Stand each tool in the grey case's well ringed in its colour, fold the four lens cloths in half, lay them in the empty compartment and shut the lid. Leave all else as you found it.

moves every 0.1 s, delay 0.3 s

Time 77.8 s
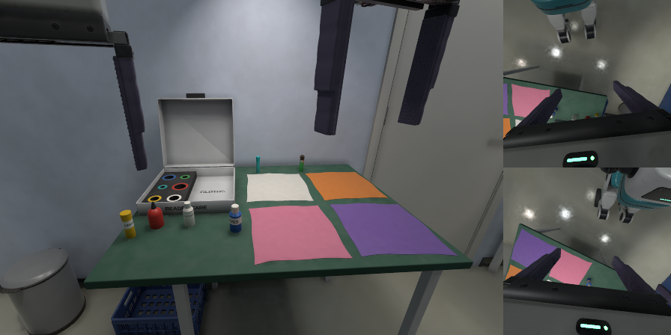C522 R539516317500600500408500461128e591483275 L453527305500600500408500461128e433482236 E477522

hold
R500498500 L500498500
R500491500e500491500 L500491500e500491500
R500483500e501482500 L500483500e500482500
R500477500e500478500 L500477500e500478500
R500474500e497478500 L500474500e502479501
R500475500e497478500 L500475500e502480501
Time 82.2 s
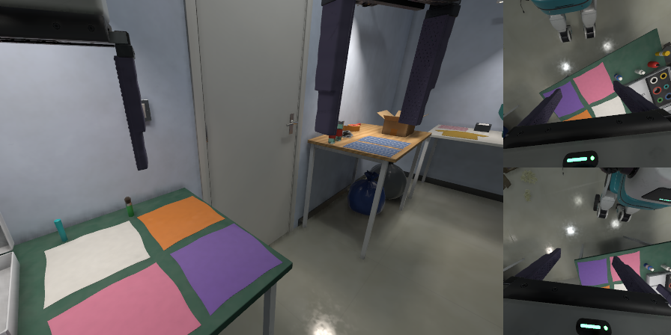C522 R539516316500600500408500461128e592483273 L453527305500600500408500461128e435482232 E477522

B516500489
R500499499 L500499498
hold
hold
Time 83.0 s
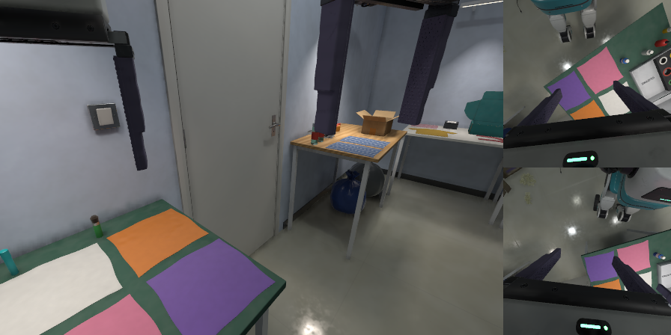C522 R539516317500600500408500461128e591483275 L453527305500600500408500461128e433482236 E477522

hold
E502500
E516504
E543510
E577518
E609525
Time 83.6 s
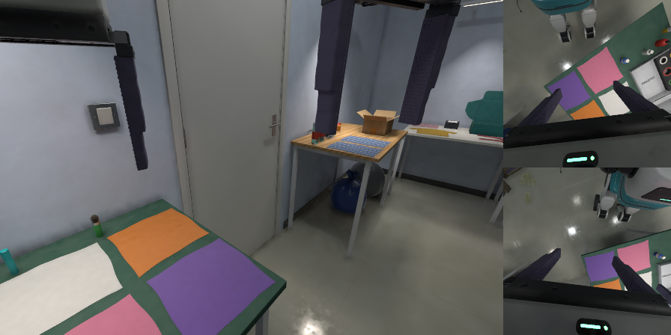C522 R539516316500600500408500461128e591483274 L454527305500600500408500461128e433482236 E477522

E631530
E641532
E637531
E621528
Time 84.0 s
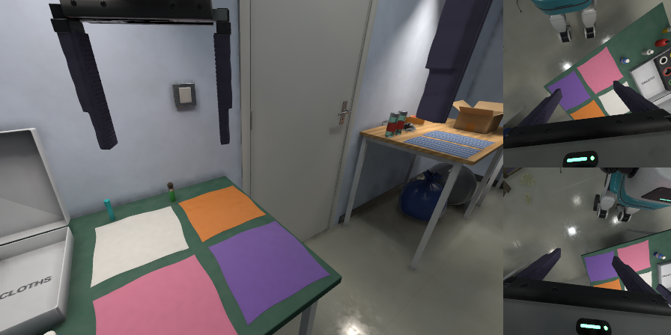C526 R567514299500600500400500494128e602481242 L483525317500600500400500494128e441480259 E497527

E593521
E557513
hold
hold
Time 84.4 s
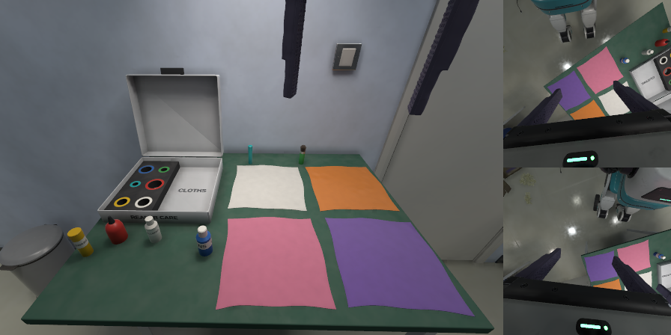C534 R596511252500600500413500550128e594478186 L536522314500600500413500550128e469477288 E530534

hold
hold
hold
hold
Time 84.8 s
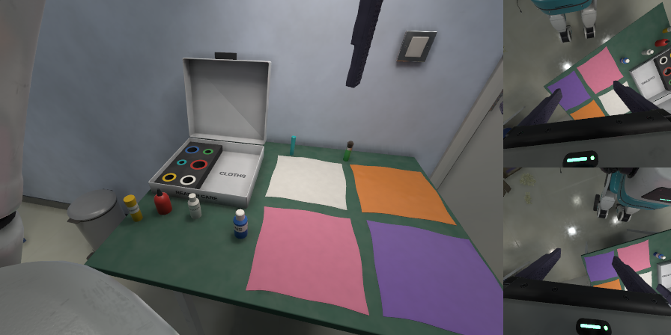C536 R599511239500600500421500562128e588478173 L548522308500600500421500562128e478476292 E538536

L499501501500498500500
L498502502500496500500e497502505
L497504503499493500500e495503509
L495506505499489500500e494502508
L494508506499487500500e492502509
L493508506499485500500e490502511
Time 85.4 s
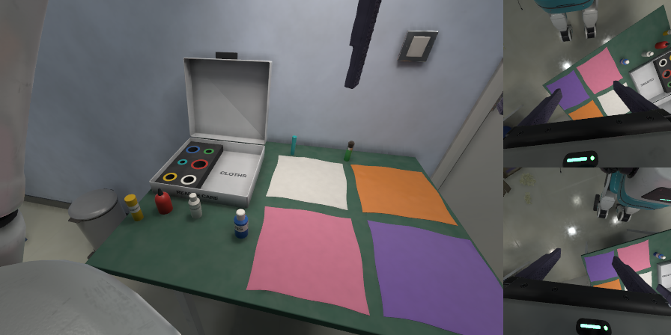C536 R599511239500600500421500562128e588477173 L547522309500600500419500558128e477477293 E538536

L492508507499484500500e490501508
L492508507499484500500e491500505
L493508506499484500500e491502507
L493508506499484500500e491503510
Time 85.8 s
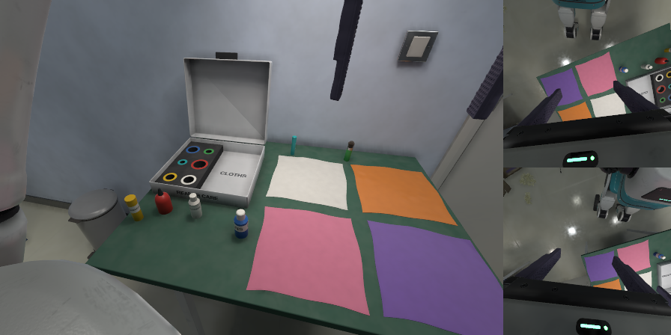C536 R599511239500600500421500562128e588478173 L544526311500600498408501540128e474478298 E538536

L492509507499485500500e491503509
L493508507499485500500e491503509
L493508507499484500500e491504510
L493508507499484501500e491503508
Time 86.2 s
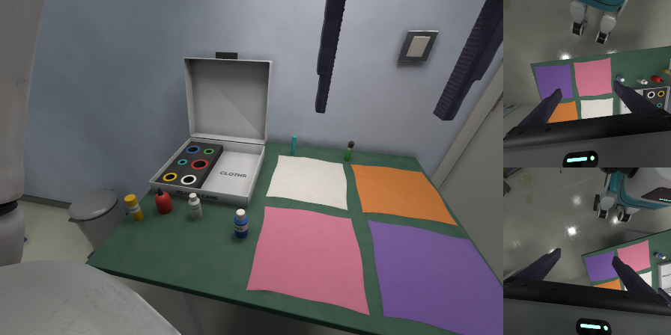C536 R599511239500600500421500562128e587478173 L541529314501600497401501516128e469478301 E538536

L492509507499484500500e491502505
L493509507499484500500e490503506
L493508506499485500500e491505509
L493508507499485500500e491504508
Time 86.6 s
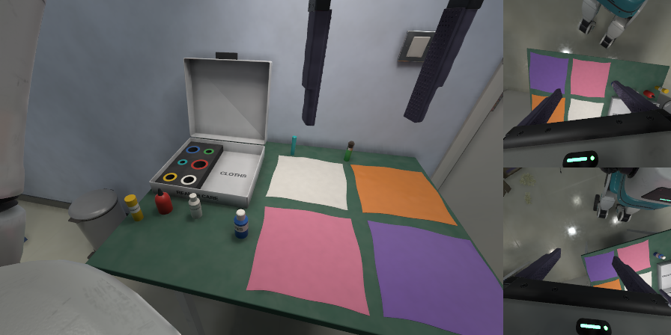C536 R599511239500600500421500562128e588478173 L538533317501600496400501492128e465480305 E538536

L493508507499484500500e491505508
L493508507499484500500e490506509
L492509507499484500500e490504507
L492509507499484500500e490502504
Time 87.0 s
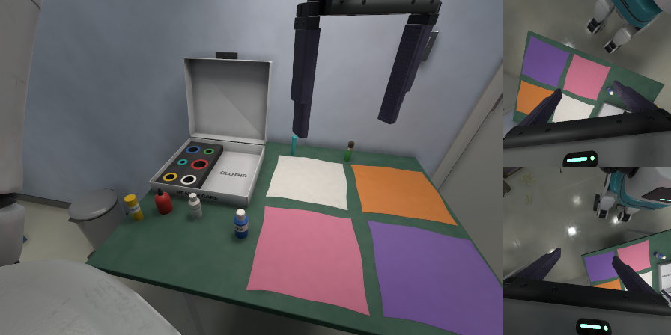C536 R599511239500600500421500562128e588478173 L535537320503600495405501469128e461481308 E538536

L493509506499485499500e488505506
L493509505499485499500e487508509
L493510505499484498500e485510511
L493511505499484498500e484510511
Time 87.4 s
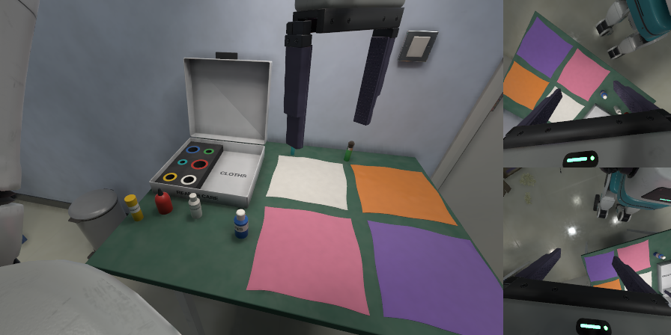C536 R599511239500600500421500562128e588478173 L532541323504600494416500446128e457483311 E538536

L493511505499484498500e485508508
L494510505499484498500e485508507
L493510505499485498500e485509507
L493510505499485498500e485508505
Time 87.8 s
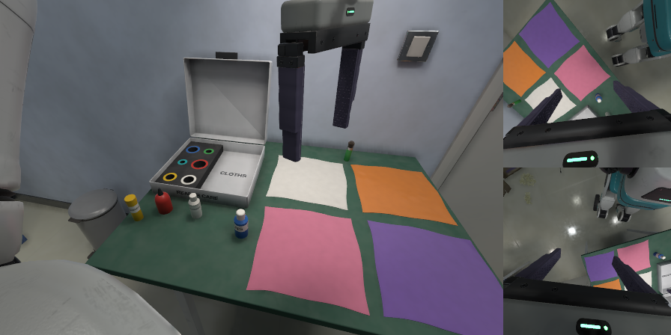C536 R599511239500600500421500562128e588478173 L529545325509599494431502428128e450487315 E538536

L493511505499484498500
L493511506499484498500e485507504
L493510505499484498500e485510506
L493510505499484498500e485509504
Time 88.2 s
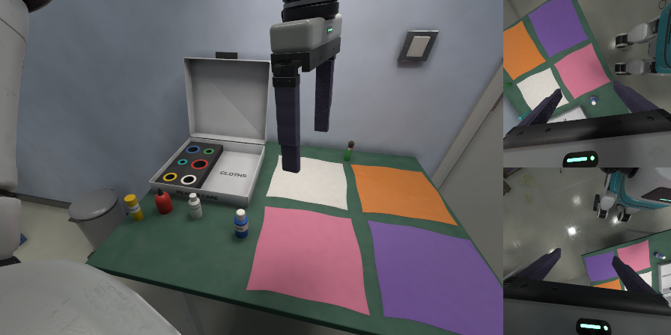C536 R599511239500600500421500562128e588477173 L526549328513599495450502413128e444490318 E538536

L493511506499485498500e486507502
L493510506499485498500e486509503
L493510506500484498500e486511505
L493511505499484498500e486510504
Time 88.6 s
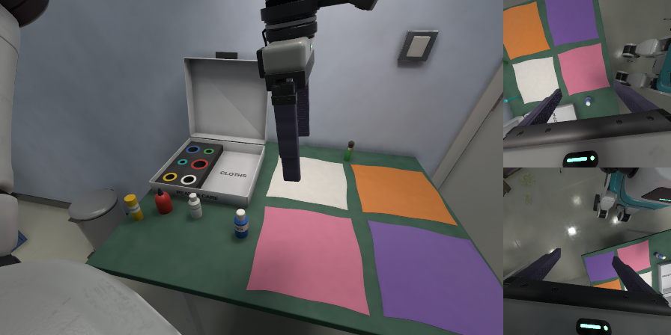C536 R599511239500600500421500562128e588478173 L522554330518598497473502404128e438494320 E538536

L492511505499484498500e487511503
L492510506499484498500e487513504
L493510506500485498500
L493511505500485498493
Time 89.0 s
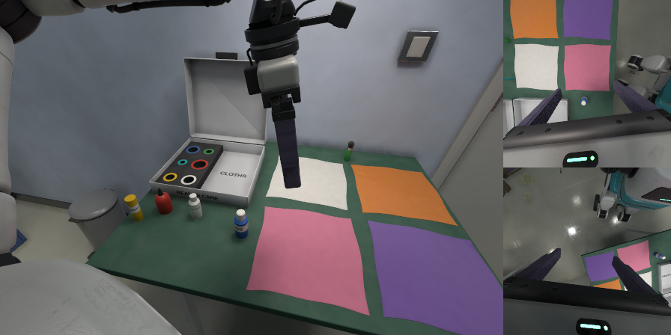C536 R599511239500600500421500562128e588478173 L519559333521598501497502400128e432498321 E538536

L492512505500484498500e488510501
L492512505501484497486e488513503
L492513505502484498500e489511502
L491513504502484498483
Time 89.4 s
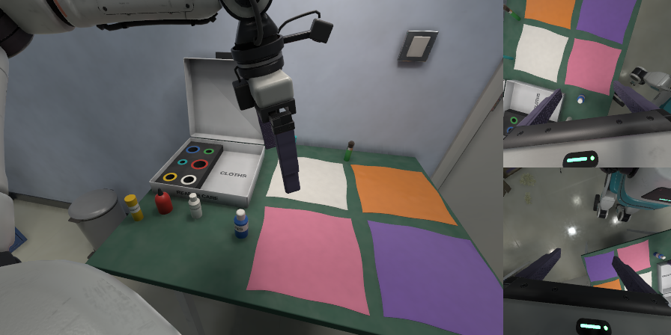C536 R599511239500600500421500562128e588477173 L516564335523597506521501402128e426502322 E538536

L491513504502484498500
L491512505503484498493e492511502
L491513505503484498500
L491513505502484498493
